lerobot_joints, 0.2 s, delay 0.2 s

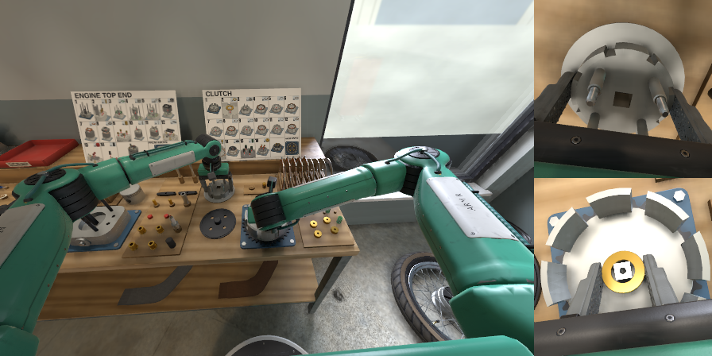R joints 87 23 -102 122 -133 88 105, 520 -31 39, 55 -2 -83, -3 -100 1, 42. L joints 84 28 -92 75 86 -83 46, 700 163 13, 0 0 -100, 2 100 0, 98. Torso joints 554. Base. Camera 140 -6 546, 76 -5 -65, -7 -100 0
{"right_j1.pos": 86.8, "right_j2.pos": 23.1, "right_j3.pos": -102.3, "right_j4.pos": 121.9, "right_j5.pos": -132.8, "right_j6.pos": 88.3, "right_j7.pos": 104.9, "right_grip.pos": 38, "left_j1.pos": 84.0, "left_j2.pos": 27.9, "left_j3.pos": -92.4, "left_j4.pos": 74.7, "left_j5.pos": 86.1, "left_j6.pos": -83.1, "left_j7.pos": 46.1, "left_grip.pos": 89, "t1.pos": 553.9, "forward.pos": 0.0, "left.pos": 0.0, "turn_left.pos": 0.0}

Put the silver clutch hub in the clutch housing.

{"right_j1.pos": 86.2, "right_j2.pos": 22.9, "right_j3.pos": -102.8, "right_j4.pos": 121.6, "right_j5.pos": -133.6, "right_j6.pos": 88.0, "right_j7.pos": 105.0, "right_grip.pos": 52, "left_j1.pos": 83.8, "left_j2.pos": 27.9, "left_j3.pos": -92.4, "left_j4.pos": 74.5, "left_j5.pos": 86.0, "left_j6.pos": -82.9, "left_j7.pos": 46.0, "left_grip.pos": 73, "t1.pos": 553.7, "forward.pos": 0.0, "left.pos": 0.1, "turn_left.pos": 0.0}
